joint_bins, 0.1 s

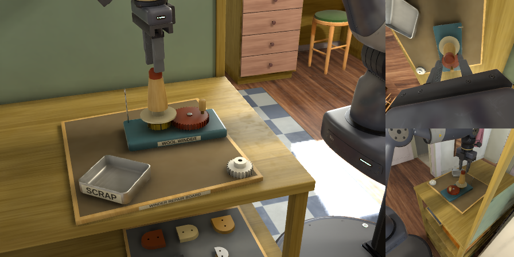R joints 13 41 50 0 89 166, 598 -123 187, 0 -1 -100, 2 -100 1, 40. Torso joints 458. Base. Camera 846 663 499, -34 -80 -50, -92 40 -2

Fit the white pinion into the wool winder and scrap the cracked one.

128 128 131 128 125 128 93 128 128 128 128
